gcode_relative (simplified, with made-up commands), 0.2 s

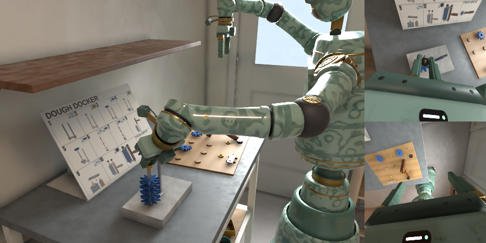R 495 -120 361, 0 0 -100, 0 -100 0, 110. L 521 596 167, 55 -32 -77, -51 -86 -1, 19. Base. Camera 179 1216 552, 34 -87 -36, -93 -36 -1

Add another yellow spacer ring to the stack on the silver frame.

T2 G91 G1 X0.1 Y0.3 Z-13.2 A0.0 B0.0 C0.0 S10.6
